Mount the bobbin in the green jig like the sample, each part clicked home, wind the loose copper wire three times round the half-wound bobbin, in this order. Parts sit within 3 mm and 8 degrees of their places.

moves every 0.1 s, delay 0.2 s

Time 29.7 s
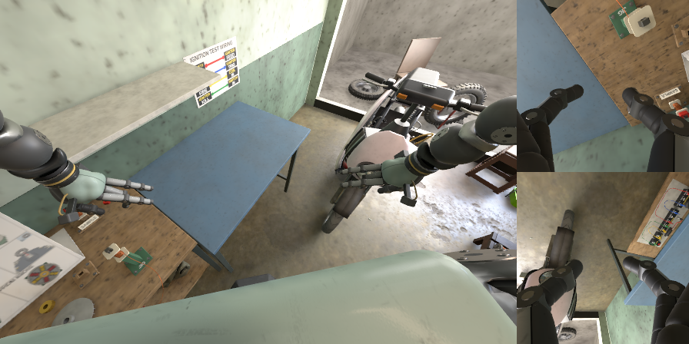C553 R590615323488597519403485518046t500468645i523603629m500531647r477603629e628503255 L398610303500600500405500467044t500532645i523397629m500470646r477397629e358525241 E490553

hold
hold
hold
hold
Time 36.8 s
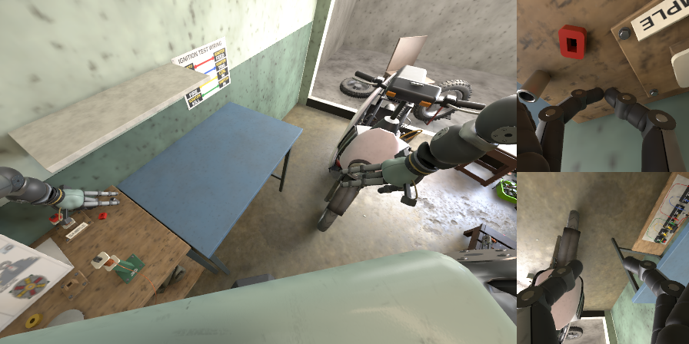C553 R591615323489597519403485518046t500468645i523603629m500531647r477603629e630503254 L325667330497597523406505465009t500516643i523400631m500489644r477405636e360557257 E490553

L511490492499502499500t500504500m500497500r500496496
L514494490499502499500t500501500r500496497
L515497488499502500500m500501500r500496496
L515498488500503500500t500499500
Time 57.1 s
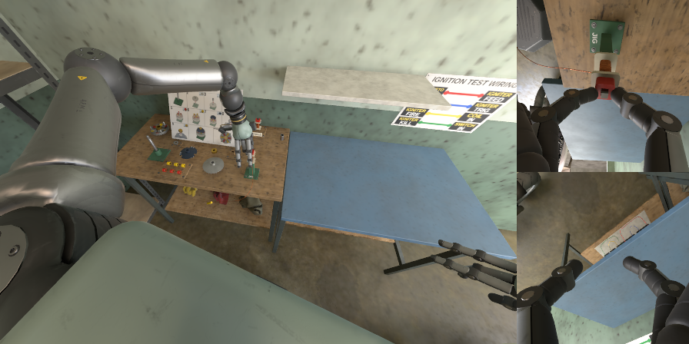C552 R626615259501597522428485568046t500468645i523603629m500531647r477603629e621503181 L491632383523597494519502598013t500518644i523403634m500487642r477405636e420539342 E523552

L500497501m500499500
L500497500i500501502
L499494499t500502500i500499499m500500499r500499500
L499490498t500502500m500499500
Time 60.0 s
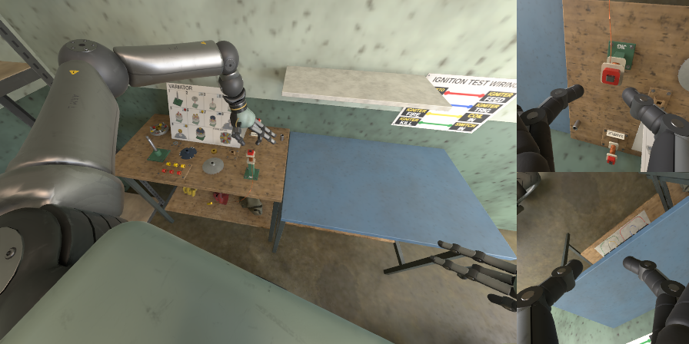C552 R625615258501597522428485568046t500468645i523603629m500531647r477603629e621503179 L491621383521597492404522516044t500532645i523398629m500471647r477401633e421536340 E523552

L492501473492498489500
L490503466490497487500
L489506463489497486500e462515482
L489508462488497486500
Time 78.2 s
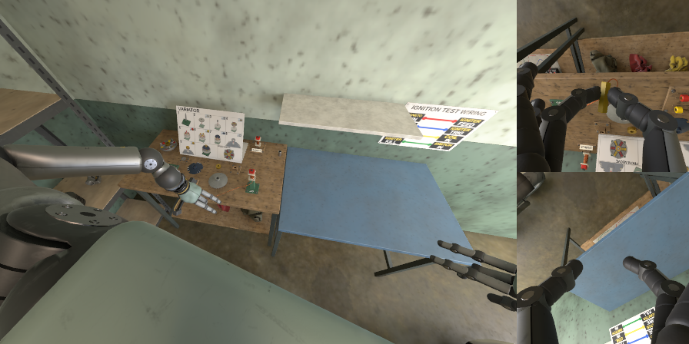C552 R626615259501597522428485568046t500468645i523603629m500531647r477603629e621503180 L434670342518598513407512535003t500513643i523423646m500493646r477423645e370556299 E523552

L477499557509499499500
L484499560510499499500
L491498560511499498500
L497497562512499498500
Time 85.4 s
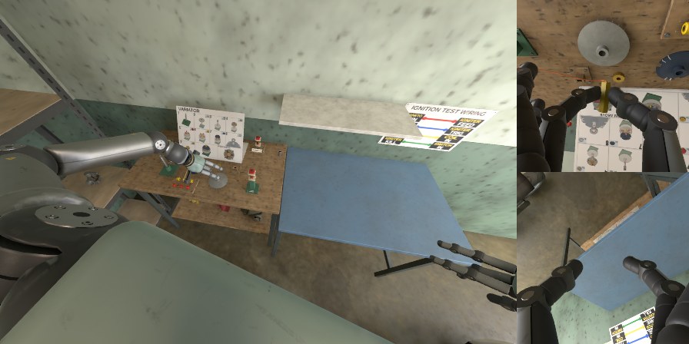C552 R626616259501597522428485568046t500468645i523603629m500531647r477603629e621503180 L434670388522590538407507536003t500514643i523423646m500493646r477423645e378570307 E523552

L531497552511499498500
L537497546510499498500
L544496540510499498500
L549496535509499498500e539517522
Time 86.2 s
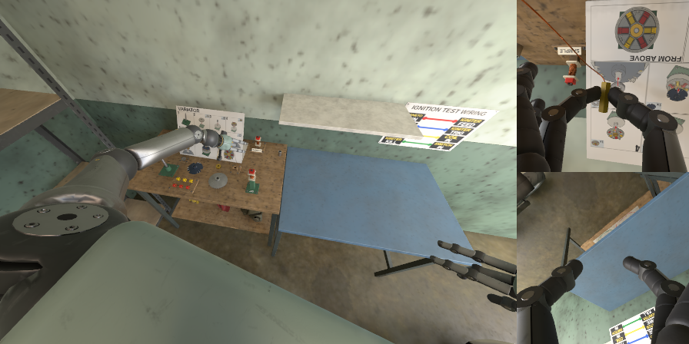C552 R626615258501597522428485568046t500468645i523603629m500531647r477603629e621503179 L465668430526574562407503536003t500514643i523423646m500493646r477423645e406589325 E523552

L562498500
L561499493501501498500
L559499484499501497500
L556500476498502496500
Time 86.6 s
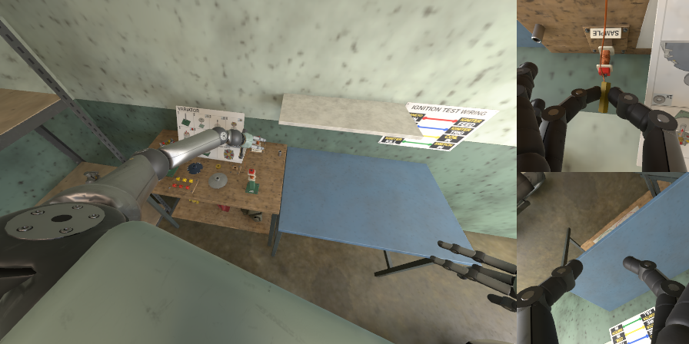C552 R625615258501597522428485568046t500468645i523603629m500531647r477603629e621503179 L492668434527570566406503535003t500514643i523423646m500493646r477423645e424595330 E523552

L553500471497503495500
L551501466495503495500
L545501460494503495500e516507498
L541501453493503496500
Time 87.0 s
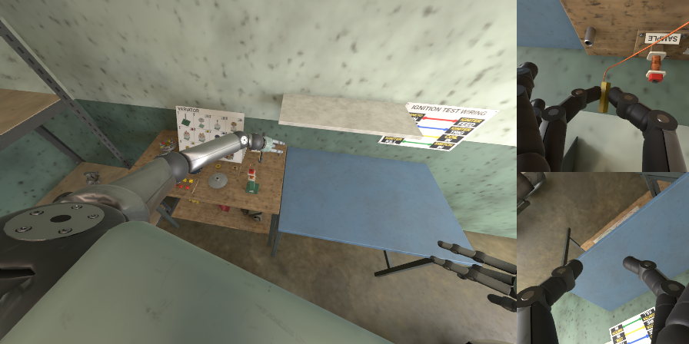C552 R625616258501597522428485568046t500468645i523603629m500531647r477603629e620503179 L517668425533570563408509538003t500514643i523423646m500493646r477423645e435599330 E523552

L532501448492503497500
L525501445490503498500
L516501442490503499500
L509501439490503500500
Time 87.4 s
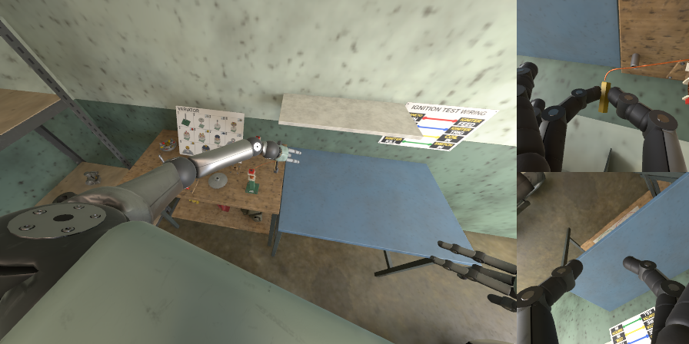C552 R625616258501597522428485568046t500468645i523603629m500531647r477603629e620503179 L536669405540574555410519540003t500514643i523423646m500493646r477423645e439603328 E523552

L498501438489502501500
L489500440489502502500
L479500443489502503500e485507491
L471500446489502504500
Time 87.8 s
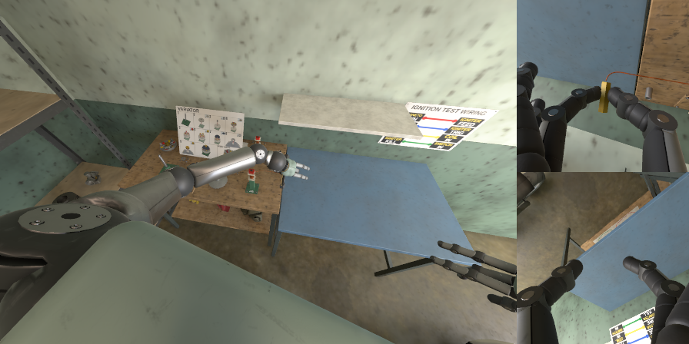C552 R625616258501597522428485568046t500468645i523603629m500531647r477603629e620503179 L540669379541581541412525540003t500514643i523423646m500493646r477423645e436608323 E523552

L463500451490501505500e478500494
L456501456491501506500e474494496
L449501463492501507500e469491497
L443501470493500507500e464485499
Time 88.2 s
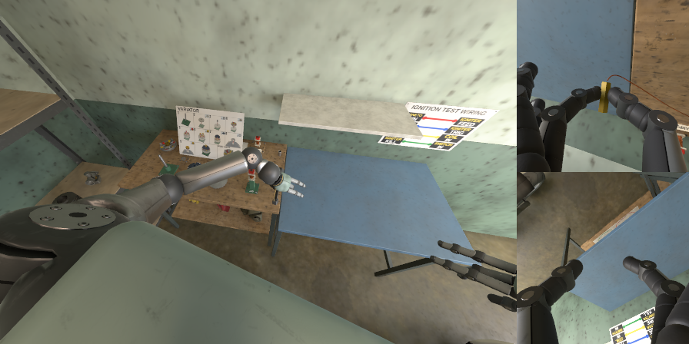C552 R625615258501597522428485568046t500468645i523603629m500531647r477603629e620503179 L529669355538588528411526538003t500514643i523423646m500493646r477423645e428611319 E523552

L441501480495500507500e460474504
L437501487496500508500e457465504
L436501497498499507500e457466498
L437501505499499506500
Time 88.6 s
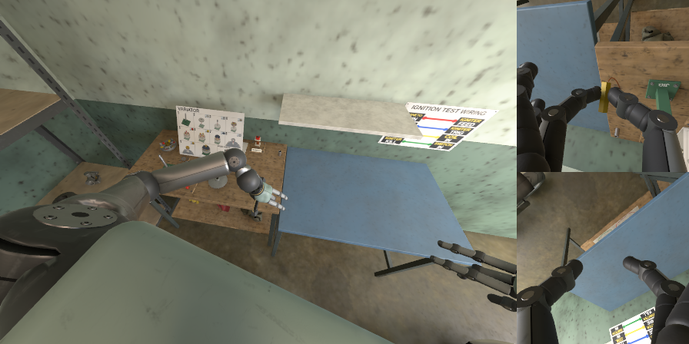C552 R625615258501597522428485568046t500468645i523603629m500531647r477603629e621503180 L506669342529594519409521537003t500514643i523423646m500493646r477423645e412604318 E523552

L438500513500500504500
L441499522502500502500
L445499530504499501500
L450499537505499500500
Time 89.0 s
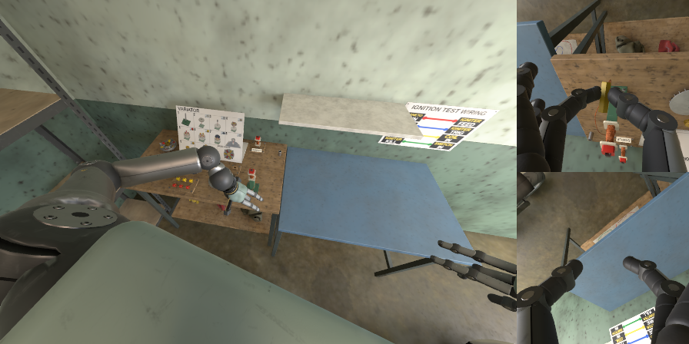C552 R626615258501597522428485568046t500468645i523603629m500531647r477603629e621503179 L479670343521596518408513536003t500514643i523423646m500493646r477423645e392589314 E523552

L459500544507500499500
L466503549508500499500
L475510552509499499500
L483515551509499499500
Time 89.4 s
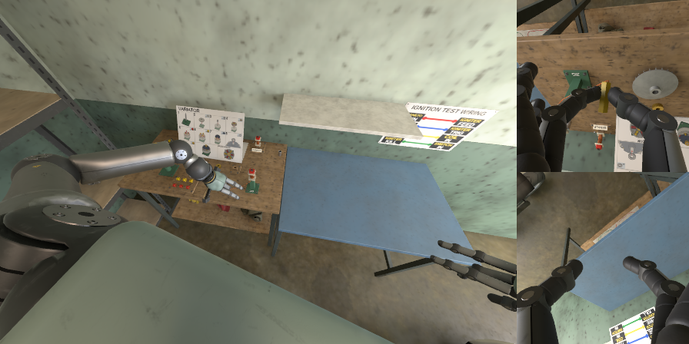C552 R626615259501597522428485568046t500468645i523603629m500531647r477603629e621503180 L458670360521595525407511536003t500514643i523423646m500493646r477423645e381577308 E523552

L491513540507499499500
L498507528505499499500
L501502515
hold
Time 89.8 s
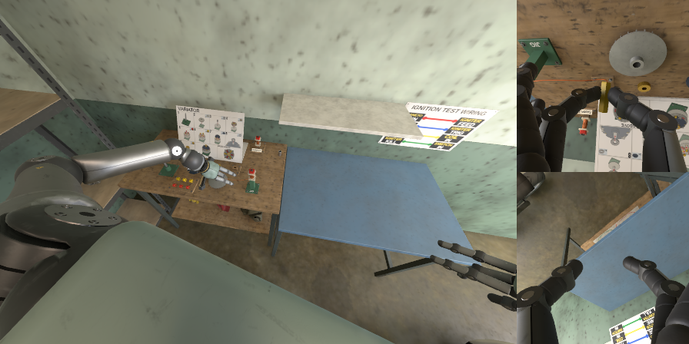C552 R626615259501597522428485568046t500468645i523603629m500531647r477603629e621503179 L450675381522591536407508536003t500514643i523423646m500493646r477423645e382580308 E523552

hold
hold
hold
hold
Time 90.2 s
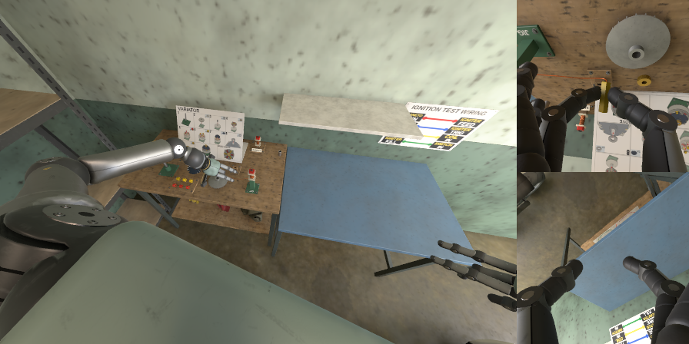C552 R626615258501597522428485568046t500468645i523603629m500531647r477603629e621503179 L450676385522590538407508536003t500514643i523423646m500493646r477423645e383582309 E523552

hold
L500500499
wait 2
L500499499
hold
L500500499t500483492m500532479
L500502499t500498500m500504499
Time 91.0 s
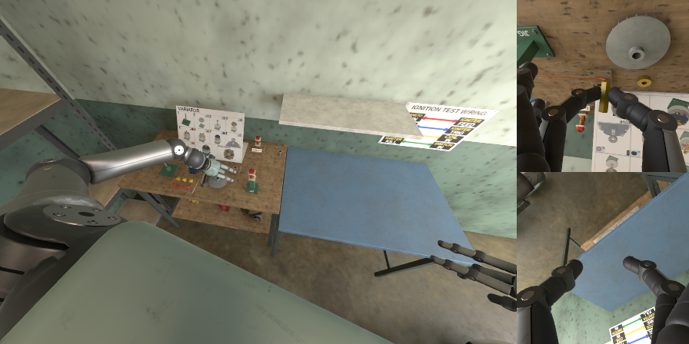C552 R626615258501597522428485568046t500468645i523603629m500531647r477603629e621503180 L450676385522590538407508536003t500514643i523423646m500493646r477423645e384582309 E523552

L499503499t500501500m500499500
L499503500
L500502499t500500499
L500501499t500501499m500501499
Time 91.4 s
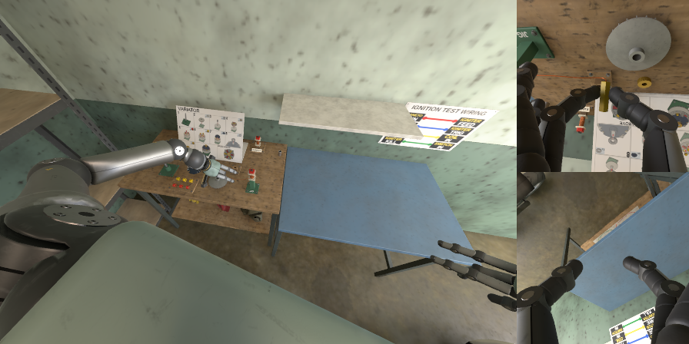C552 R626615258501597522428485568046t500468645i523603629m500531647r477603629e621503179 L450677385522590538407508536007t500515644i523423646m500490647r477423645e384582309 E523552

L499497499t500504499m500497499
L498489498t500510501i500488493m500488500r500488493
L497478497t500516501i500483490m500482500r500482489
L494468493t500519501i500483490m500484501r500480488
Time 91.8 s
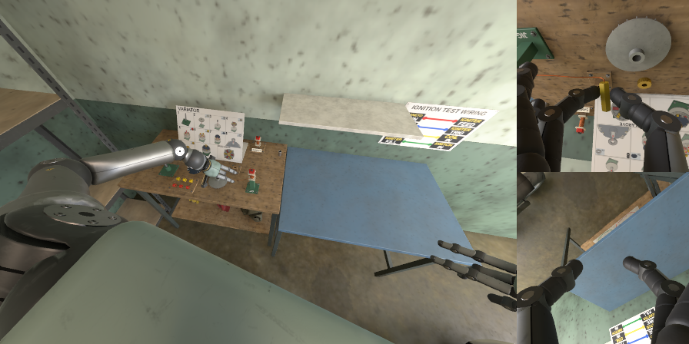C552 R626615258501597522428485568046t500468645i523603629m500531647r477603629e621503179 L450677385522590538407508536011t500518643i523423645m500489646r477422645e384582309 E523552

L486464487i500488492m500487501r500485490
L478466480t500512500i500491493m500489500r500491493
L472469474t500509501i500493494m500490500
L469472471i500495496r500498498
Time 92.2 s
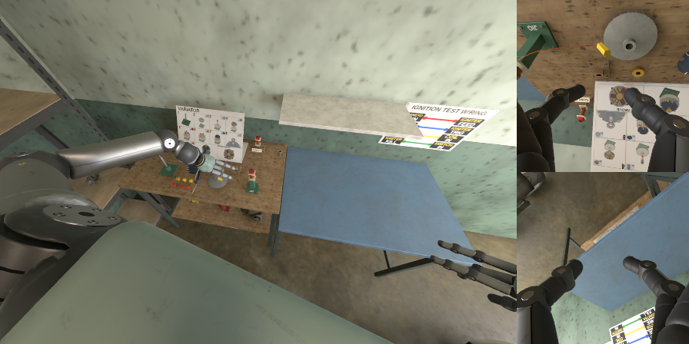C552 R626615258501597522428485568046t500468645i523603629m500531647r477603629e621503179 L446664381522590538407508536047t500535644i523404635m500471647r477401632e379574307 E523552

L469474471t500502500r500497497
L472476474i500498499m500498500
L477479478t500498500
L484485484r500496496
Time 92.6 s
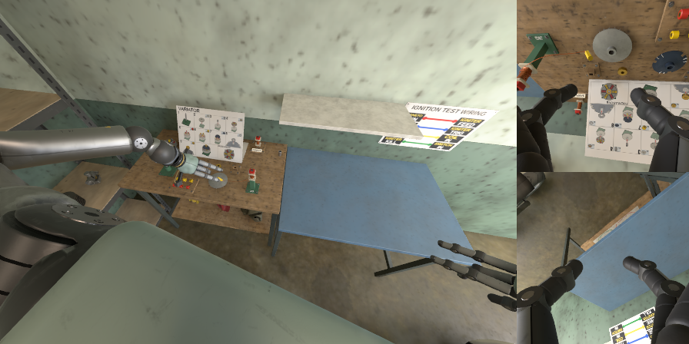C552 R626615259501597522428485568046t500468645i523603629m500531647r477603629e621503180 L433652370522590538407508535061t500541645i523398630m500463647r477400632e370552298 E523552

L491492490
hold
L498499499
hold
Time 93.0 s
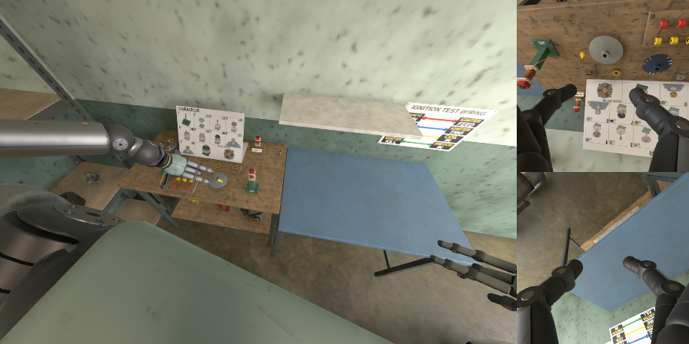C552 R626615259501597522428485568046t500468645i523603629m500531647r477603629e621503180 L426646364522590538407508535060t500540645i523397629m500462647r477400631e368537293 E523552

hold
hold
hold
hold
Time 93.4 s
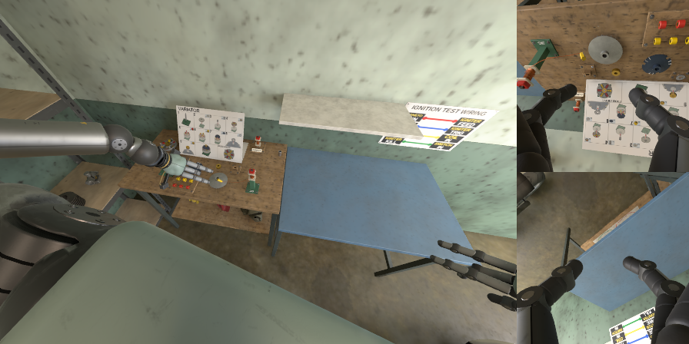C552 R626615259501597522428485568046t500468645i523603629m500531647r477603629e621503180 L426646364522590538407508535060t500540645i523397629m500462647r477400631e368536292 E523552

hold
hold
hold
hold
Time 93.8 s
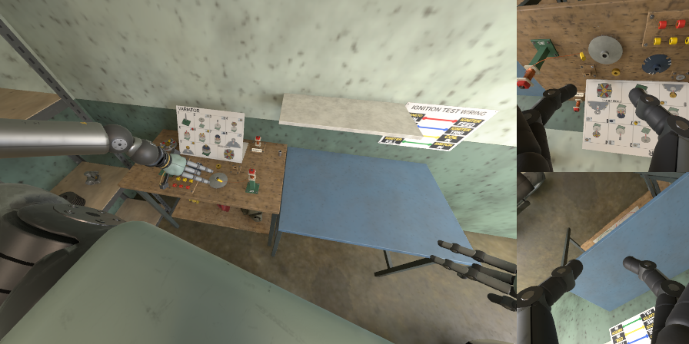C552 R626615259501597522428485568046t500468645i523603629m500531647r477603629e621503180 L426646364522590538407508535060t500540645i523397629m500462647r477400631e368536292 E523552

hold
hold
hold
hold
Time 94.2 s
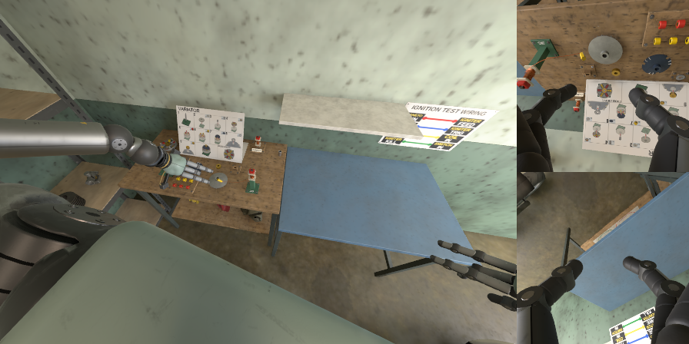C552 R626615259501597522428485568046t500468645i523603629m500531647r477603629e621503180 L426646364522590538407508535060t500540645i523397629m500462647r477400631e368536292 E523552

done
